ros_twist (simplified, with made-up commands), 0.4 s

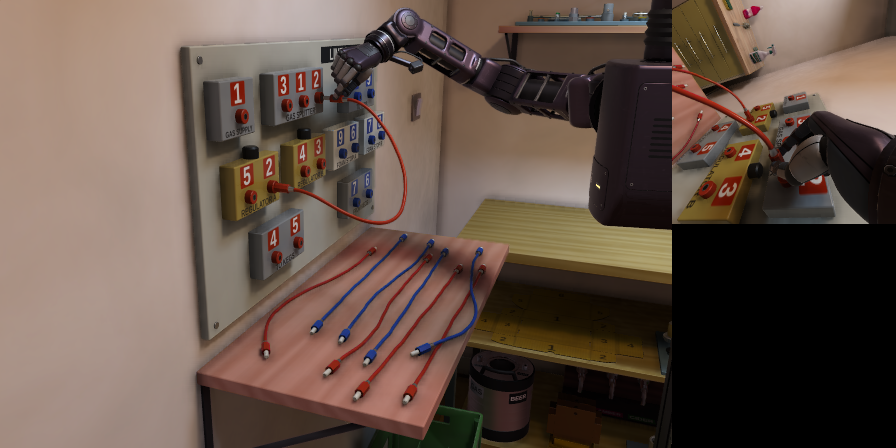R 566 -253 419, 56 12 -82, 17 95 26, 3, tips 13 28 104, 13 49 105, 6 38 53, -9 36 47, -18 35 43. Base. Camera 298 962 547, 21 -93 -30, -98 -22 0

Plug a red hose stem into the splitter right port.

twist: {linear: {x: 0.020, y: -0.005, z: 0.001}, angular: {x: 0.00, y: 0.00, z: 0.02}}
gripper: {position: 0.000}
thumb: {thumb_x: 0.000, thumb_y: 0.000, thumb_z: 0.000}
index: {index_x: 0.000, index_y: 0.000, index_z: 0.000}
middle: {middle_x: 0.000, middle_y: 0.000, middle_z: 0.000}
ring: {ring_x: 0.000, ring_y: 0.000, ring_z: 0.000}
little: {little_x: 0.000, little_y: 0.000, little_z: 0.000}
cmd_vel: {linear: {x: 0.000, y: 0.000}, angular: {z: 0.000}}
